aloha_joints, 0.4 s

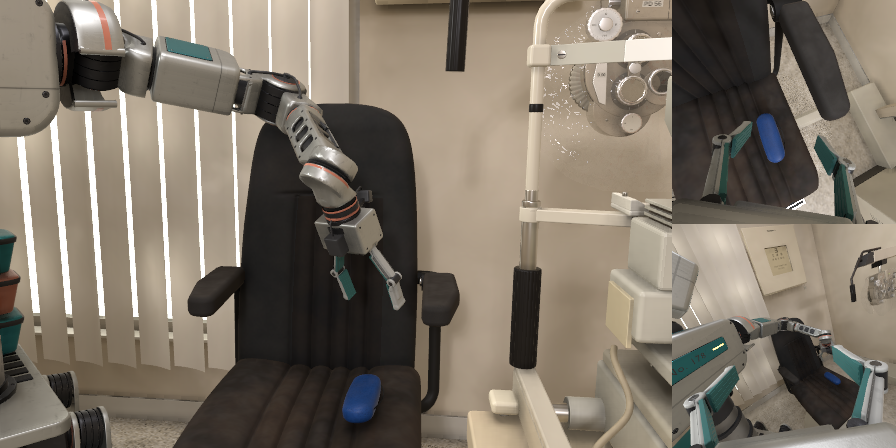R joints 55 35 -30 101 -71 91 -71, 460 -83 679, -34 94 -7, 94 33 -11, 144. L joints 59 70 -80 92 -155 99 100, 473 635 225, -5 42 -91, 98 19 4, 104. Torso joints 272. Camera 1317 -97 558, -78 60 -17, 61 79 0
[1.026, 1.227, -1.394, 1.613, -2.702, 1.734, 1.744, 0.72, 0.965, 0.616, -0.520, 1.771, -1.247, 1.592, -1.236, 1.00, 0.272]

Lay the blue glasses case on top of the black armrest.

[0.943, 1.049, -1.399, 1.350, -2.645, 1.698, 2.034, 0.74, 0.965, 0.616, -0.520, 1.771, -1.247, 1.592, -1.236, 1.00, 0.272]
